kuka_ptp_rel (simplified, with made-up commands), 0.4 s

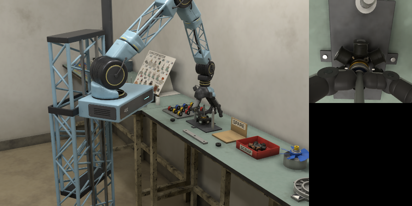R joints -57 44 9 110 -13 26 23, 336 556 61, 0 1 -100, 62 79 1, 6, tips 0 -17 151, 30 96 176, 0 12 152, -30 95 176. Torso joints 562. Base. Camera 969 -1486 793, -40 87 -30, 91 42 -1

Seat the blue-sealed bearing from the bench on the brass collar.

PTP_REL {A1 0.43, A2 -2.40, A3 0.54, A4 0.84, A5 0.39, A6 1.45, A7 -0.31}
GRIP(6.5)
SET_thumb({thumb_x 0.0, thumb_y -8.6, thumb_z -1.2})
SET_index({index_x 0.0, index_y 1.8, index_z -0.3})
SET_middle({middle_x 0.0, middle_y 11.9, middle_z 1.5})
SET_ring({ring_x 0.0, ring_y 1.7, ring_z -0.3})
